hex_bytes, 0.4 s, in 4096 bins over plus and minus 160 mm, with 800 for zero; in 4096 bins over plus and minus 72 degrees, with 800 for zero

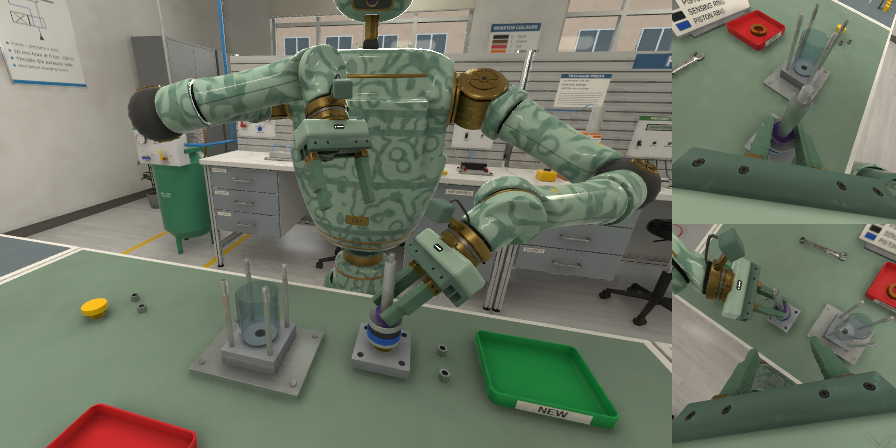R 21 136 456, 24 87 -43, -86 -1 -51, 70. L 77 264 358, -74 65 -14, -19 0 98, 28. Base. Camera 351, 1 37 93, 100 -2 0

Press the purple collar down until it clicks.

8008008008008008005C687D806788800800800FF3800800800
